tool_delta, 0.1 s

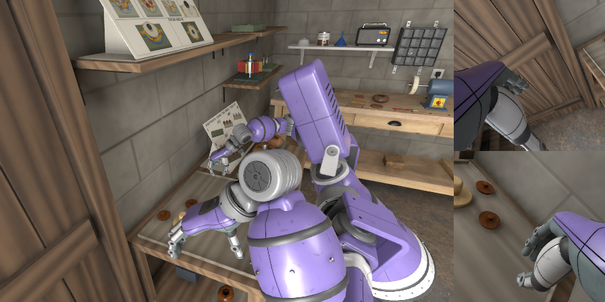R -50 639 941, -1 100 -1, -100 -1 7, 27, tips 15 26 125, 24 68 125, 6 68 125, -10 40 66. L -42 390 320, 0 100 0, 98 0 -22, 96, tips 15 12 123, 21 -106 124, 4 -106 125, -13 -107 122. Base. Camera 1592, -1 49 87, 100 2 0

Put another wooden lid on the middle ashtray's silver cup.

R536541512500499502501t500500500i500500500m500500500r500501500 L500500500500500500500 B500500500
